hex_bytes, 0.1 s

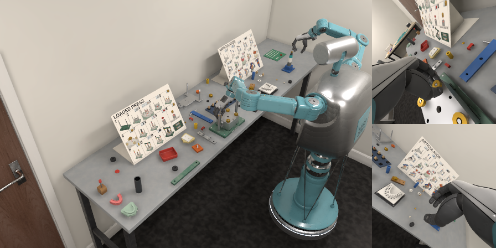R 741 1091 2047, 0 100 0, -75 0 66, 29, tips 15 25 124, 23 69 125, 7 69 125. L 204 1299 1623, 0 100 0, 76 0 65, 17, tips 16 -32 124, 24 -64 125, 6 -64 125. Base. Camera 1388, 0 64 76, 100 0 0

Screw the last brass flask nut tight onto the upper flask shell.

800800800800800800B2A8008008008008008008008008007F47FA7FA7F9803A7BFDE8008008008008008007FB80E800800800800
